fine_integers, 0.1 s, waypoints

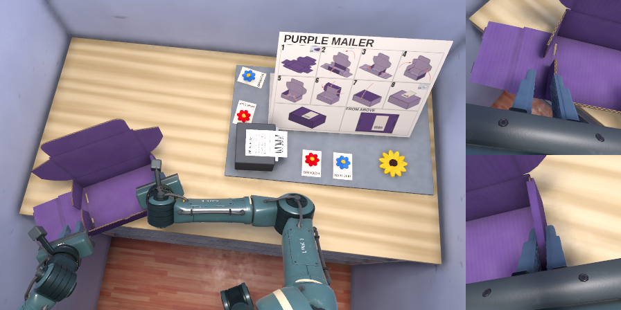R 508 -76 50, 61 -3 -79, -6 -100 0, 9. L 457 166 95, 65 -2 -76, -5 -100 -2, 21. Base. Camera 193 -166 1026, 29 -12 -95, -40 -91 -1
50751,-7576,4967,29573,-877,10061,871,45734,16622,9456,29451,-833,10858,2142,0,0,0

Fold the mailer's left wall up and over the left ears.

50716,-7559,4966,29585,-824,9993,0,42288,19853,8195,29272,-1594,12063,0,23,-22,-7
